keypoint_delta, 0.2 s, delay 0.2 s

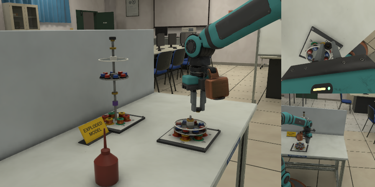R 205 276 911, 0 100 0, 96 0 27, 23. Camera 358, 0 23 97, 100 2 0

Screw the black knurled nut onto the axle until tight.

R464475435510500490490500507
